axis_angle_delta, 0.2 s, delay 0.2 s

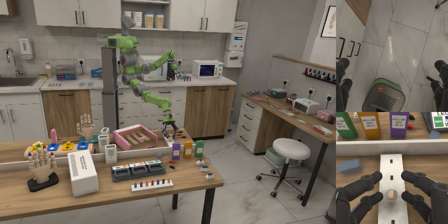R 435 -718 69, 15 -68 -72, -98 -22 0, 28, tips 19 -22 147, 18 22 147, -18 23 147, -18 -23 146. L 542 283 261, 27 2 -96, 45 -89 10, 126, tips 18 74 147, 18 -74 147, -18 -74 147, -18 74 147. Base. Camera 299 -2146 836, 7 92 -38, 100 -5 5

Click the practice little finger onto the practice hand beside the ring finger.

right position: 0.0 0.0 0.0; gripper: 1.4; thumb: 0.0 0.8 0.0; index: 0.0 -0.7 0.0; middle: 0.0 -0.8 0.0; ring: 0.0 0.7 0.0
left position: 0.0 0.0 0.0
base: 0.0 0.0 0.0
